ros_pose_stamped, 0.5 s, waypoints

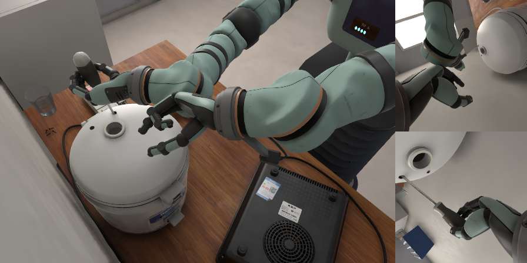R 712 -266 389, -4 -100 -7, 99 -3 -15, 23, tips 12 21 104, 20 57 105, 5 57 105. L 723 -45 427, 85 -25 -47, 28 96 0, 15, tips 13 -20 104, 13 -59 105, 5 -37 62. Camera 834 185 778, -39 -45 -80, -76 65 1
right_pose: {position: {x: 0.7121, y: -0.2658, z: 0.3894}, orientation: {x: 0.488, y: 0.543, z: -0.526, w: 0.435}}
right_gripper: {position: 0.0233}
right_thumb: {thumb_x: 0.0121, thumb_y: 0.0207, thumb_z: 0.1042}
right_index: {index_x: 0.0197, index_y: 0.0567, index_z: 0.1051}
right_middle: {middle_x: 0.0053, middle_y: 0.0566, middle_z: 0.1050}
left_pose: {position: {x: 0.7234, y: -0.0454, z: 0.4271}, orientation: {x: 0.122, y: 0.848, z: -0.074, w: 0.510}}
left_gripper: {position: 0.0154}
left_thumb: {thumb_x: 0.0128, thumb_y: -0.0199, thumb_z: 0.1044}
left_index: {index_x: 0.0126, index_y: -0.0590, index_z: 0.1050}
left_middle: {middle_x: 0.0050, middle_y: -0.0368, middle_z: 0.0625}

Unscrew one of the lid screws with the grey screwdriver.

right_pose: {position: {x: 0.7029, y: -0.2666, z: 0.3877}, orientation: {x: 0.452, y: 0.581, z: -0.474, w: 0.483}}
right_gripper: {position: 0.0085}
right_thumb: {thumb_x: 0.0171, thumb_y: 0.0357, thumb_z: 0.1002}
right_index: {index_x: 0.0189, index_y: 0.0478, index_z: 0.1024}
right_middle: {middle_x: 0.0050, middle_y: 0.0501, middle_z: 0.1028}
left_pose: {position: {x: 0.7235, y: -0.0453, z: 0.4270}, orientation: {x: 0.122, y: 0.848, z: -0.073, w: 0.510}}
left_gripper: {position: 0.0151}
left_thumb: {thumb_x: 0.0130, thumb_y: -0.0199, thumb_z: 0.1044}
left_index: {index_x: 0.0124, index_y: -0.0592, index_z: 0.1050}
left_middle: {middle_x: 0.0050, middle_y: -0.0367, middle_z: 0.0628}
